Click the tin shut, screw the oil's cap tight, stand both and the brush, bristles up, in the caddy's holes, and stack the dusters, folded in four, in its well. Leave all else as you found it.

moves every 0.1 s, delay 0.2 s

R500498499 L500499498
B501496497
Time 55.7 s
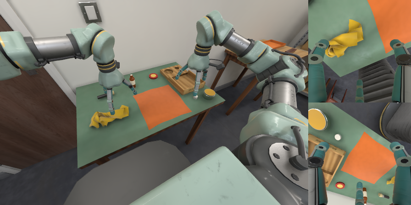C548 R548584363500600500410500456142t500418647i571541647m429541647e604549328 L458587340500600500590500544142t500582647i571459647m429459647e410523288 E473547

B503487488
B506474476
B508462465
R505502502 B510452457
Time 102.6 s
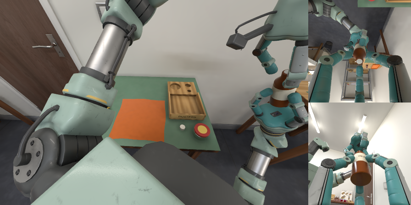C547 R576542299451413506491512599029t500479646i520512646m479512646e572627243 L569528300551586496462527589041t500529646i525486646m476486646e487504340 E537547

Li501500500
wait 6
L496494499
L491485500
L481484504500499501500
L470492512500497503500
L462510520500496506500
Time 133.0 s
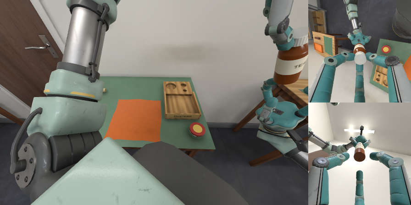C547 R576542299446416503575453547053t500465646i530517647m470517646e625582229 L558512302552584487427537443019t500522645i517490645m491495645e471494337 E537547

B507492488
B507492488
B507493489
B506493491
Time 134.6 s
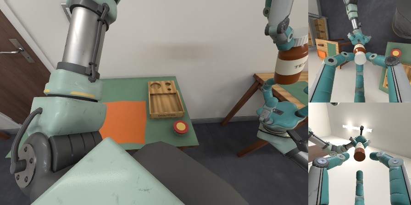C547 R576542299446416503575453547053t500465646i530517647m470517646e626582229 L558512302552584488427537443019t500522645i517490645m490495645e471494337 E537547

B506493490
B505494492
B504496493
B502497495
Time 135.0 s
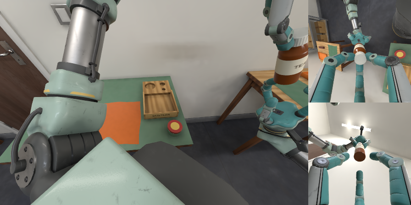C547 R576542299446416503575453547053t500465646i530517647m470517646e625582229 L557512302552584487427537443019t500522645i517490645m490495645e471494337 E537547

hold
hold
hold
hold
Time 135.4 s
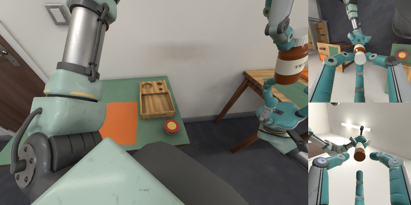C547 R576542299446416503575453547053t500465646i530517647m470517646e625582229 L557512302552584488427537443019t500522645i517490645m490495645e470494337 E537547

hold
Lt500488494i484512490m514507492
R499499499
hold
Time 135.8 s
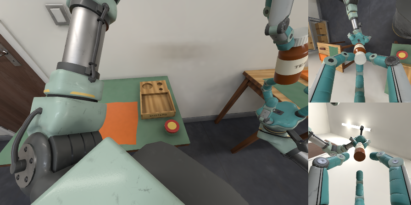C547 R576542299446416503575453547053t500465646i530517647m470517646e625582229 L557512302552584488427537443019t500522645i517490645m490495645e471494337 E537547

hold
hold
R495499490504499494500 L494504509499496501500
R491499479508498486500 L490510520498491503500
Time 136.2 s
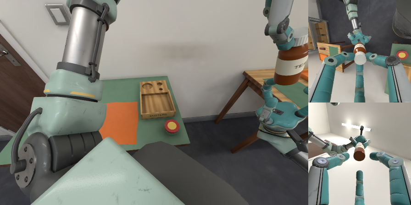C547 R576542299446416503575453547053t500465646i530517647m470517646e625583229 L557512302552584488427537443019t500522645i517490645m490495645e471494337 E537547

R484499463514497476500 L482519536496485505500
R480502449518496466500 L477525548495480506500
R481510438523495456500 L473530556494477507500
R486521431525494448500 L472532560494475508500
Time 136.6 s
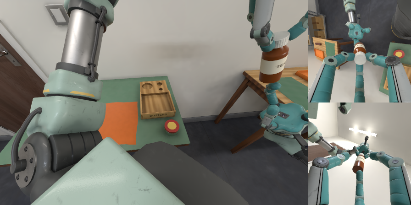C547 R573542292434425495566439544053t500465646i530517647m470517647e627580227 L554516309550586490432533435019t500522645i517490645m490495645e468495339 E537547

R497533431525493442500 L471534561493474508500
R510542434523494438500e516445454 L471535561493474508500
R525547440520496436500 L471536561493474508500
R539549445517498435500 L471537562494474508500
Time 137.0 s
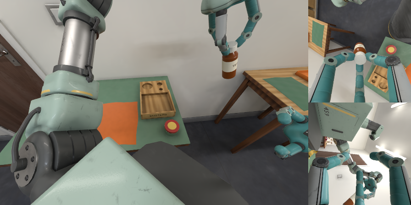C547 R568550271406473477520406526053t500465646i530517647m470517647e633568216 L546526328545589497449523417019t500522645i517490645m490495645e459501344 E537547

R552545451514500436500 L471537561494474508500
R563540456511503438500 L472538561494474508500
R571532460509507440500 L472539560494474508500
R576524463507510443500 L472540560494474508500
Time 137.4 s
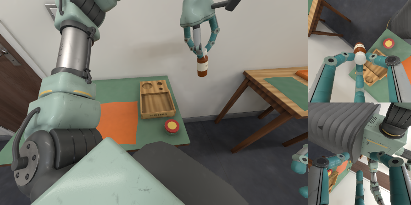C547 R580567254412542476455411509053t500465646i530517647m470517647e636551200 L538538348537593502473513405019t500522645i517490645m490495645e451508347 E537547

R579514463506513445500 L472541559494475508500
R580505464505515448500 L473541559494475508500
R577497464505517452500 L473542559494475508500
R570492466505518457500 L473543558494475508500
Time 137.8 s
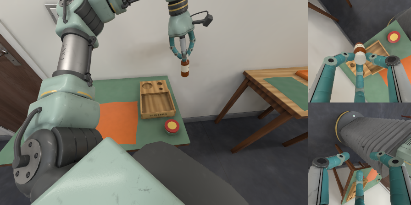C547 R604576243450586489414451511053t500465646i530517647m470517647e634542183 L529550367528596504499504400019t500522645i517490645m490495645e447514350 E537547

R556490471504516466500 L473544558494475508500
R541491478503512475500 L474545557494476508500
R525494486501507484500 L474546557495476508500
L474546557495476508500
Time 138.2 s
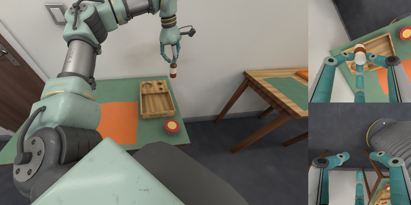C547 R627575233490599499404490527053t500465646i530517647m470517647e629539168 L521564385519598503525498403019t500522645i517490645m490495645e447520352 E537547

R504498497500502496500 L475546554495477507500
L477544549496479507500
R499498499 L482540537497485505500
L488533523499491503500
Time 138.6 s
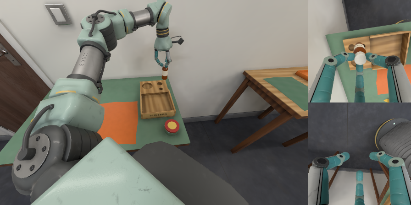C547 R632574231500600500405500531053t500465646i530517647m470517647e628540165 L514579403510599500549495413019t500522645i517490645m490495645e454526355 E537547

L493521511
hold
hold
L499500499
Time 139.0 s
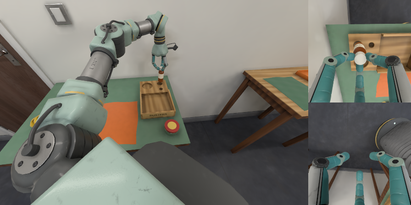C547 R631574231500600500405500532053t500465646i530517647m470517647e628540164 L510589410507600499558495419019t500522645i517490645m490495645e460532356 E537547

hold
hold
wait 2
L496505501499500498500
L493511502499500496500
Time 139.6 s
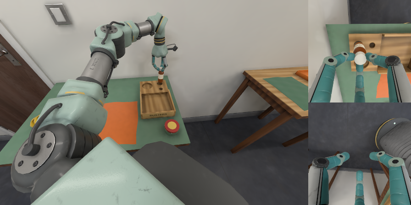C547 R632574231500600500405500532053t500465646i530517647m470517647e628540165 L510590411507600499558496419019t500522645i517490645m490495645e460533357 E537547

L492515502
L493516501499500497500
L496515500
L498514499
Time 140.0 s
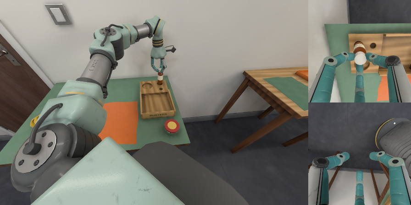C547 R631574231500600500405500532053t500465646i530517647m470517647e628540165 L508594411510600498558493419019t500522645i517490645m490495645e459535357 E537547

L499514499
L499514499
hold
L499506498
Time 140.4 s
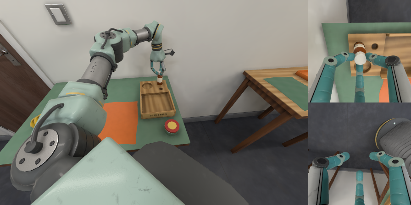C547 R631574231500600500405500532053t500465646i530517647m470517647e628540165 L508598412510599498558492419019t500522645i517490645m490495645e458538357 E537547

hold
hold
L499500499
hold
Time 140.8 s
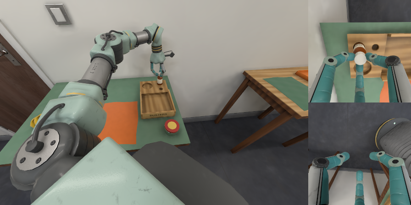C547 R632574231500600500405500532053t500465646i530517647m470517647e628540165 L508600412511599498558492419019t500522645i517490645m490495645e457540358 E537547

Lt500491497i487509493m510506495
Lt500497499i495503498m504502498
Lt500501500i501500500m499500500
Lt500502500i502499500m498499500
Lt500503500i503499500m497498500
Lt500504500i503498500m497498500
Lt500513501i511493501m482489501
Lt500521502i518490501m475485501
Lt500527501i523487500m470483500
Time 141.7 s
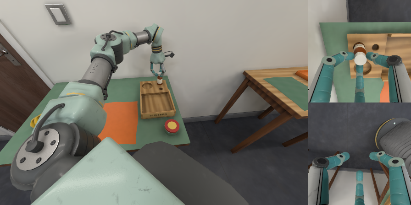C547 R632574231500600500405500532053t500465646i530517647m470517647e628540165 L508601412510599498558492419027t500526645i520489646m487493646e457540358 E537547

Lt500519500i518490500
Lt500508500
L499499499m495497500
hold
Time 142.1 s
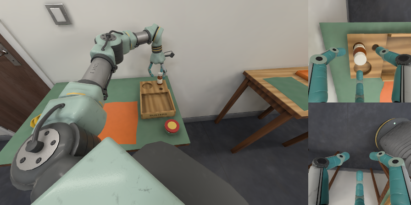C547 R631574231500600500405500532053t500465646i530517647m470517647e628540165 L508601412510599498558492419082t500552647i541476646m459477647e457540358 E537547

hold
L499497499
L499488499
L499477496
L502469483
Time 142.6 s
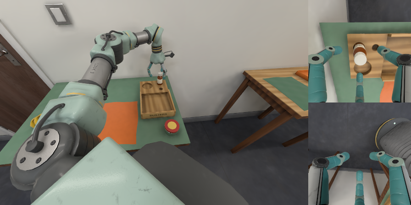C547 R632574231500600500405500532053t500465646i530517647m470517647e628540165 L508601412511599498558492419090t500553647i546474646m454474647e457540358 E537547

L504469467500500501500
L506477449500500502500
L508488436
L509497429500500502500
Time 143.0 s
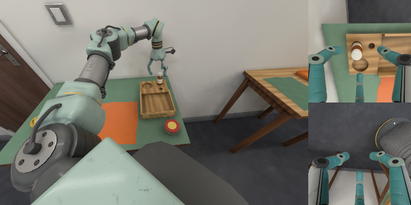C547 R631574231500600500405500532053t500465646i530517647m470517647e628540165 L508593408510599498558492419090t500553647i546474646m454474647e454535357 E537547

L510502426500500502500
L510506425500500503500
L511508425
L511510425500500503500
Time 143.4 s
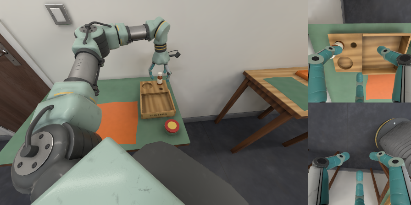C547 R632574231500600500405500532053t500465646i530517647m470517647e628540165 L511591388508600499558494419090t500553647i546474646m454474647e444533356 E537547

L510512426
L509514427500500502500
L509515427500500502500
L509518427500500502500
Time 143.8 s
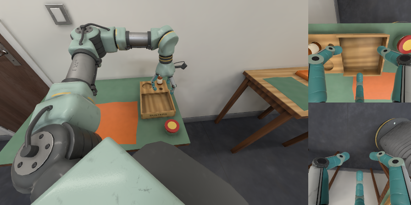C547 R632574231500600500405500532053t500465646i530517647m470517647e628540165 L515594365505600500558497419090t500553647i546474646m454474647e442534355 E537547

L510519428500500502500
L509520431500500502500
L509520436500500502500
L507516447
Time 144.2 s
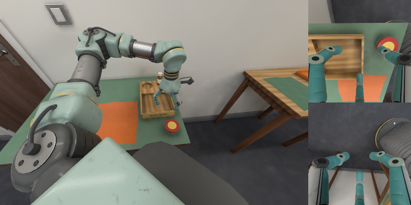C547 R632574231500600500405500532053t500465646i530517647m470517647e628540165 L518600343503600500558499419090t500553647i546474646m454474647e448536357 E537547

L505512459499500501500
L502507475
L500503487
hold
